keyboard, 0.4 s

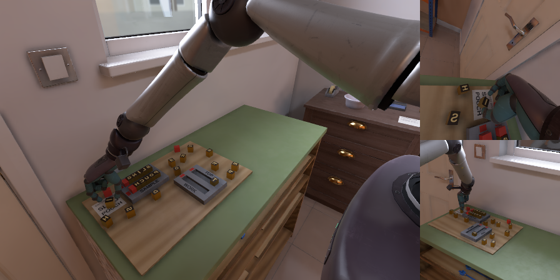R -302 454 437, 0 100 1, -97 1 -26, 19, tips 15 23 124, 15 70 126, 7 44 74, -10 40 66, -21 39 59. Base. Camera 1361, -1 52 85, 100 2 0

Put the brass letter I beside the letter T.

> f6 x12 thumb 0 5 0 index 0 -7 0 ring 0 1 0
